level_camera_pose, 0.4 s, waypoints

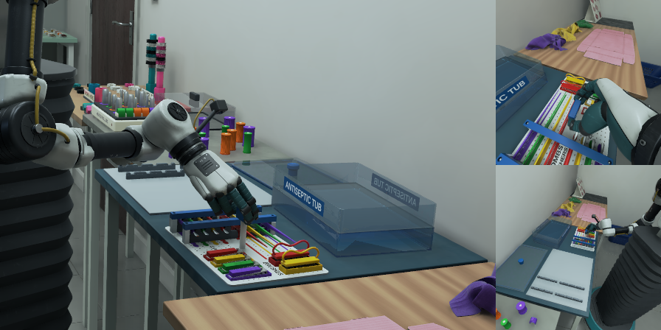R 20 471 1502, 46 85 26, 49 0 -87, 40, tips 15 19 124, 24 74 125, 7 74 125, -10 40 65, -21 39 59. Base. Camera 542, 2 24 97, 100 -6 0
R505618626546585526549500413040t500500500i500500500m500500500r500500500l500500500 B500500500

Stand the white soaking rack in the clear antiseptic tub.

R505614625544584530549505413025t502520495i499489498m499490497r500500496l501501496
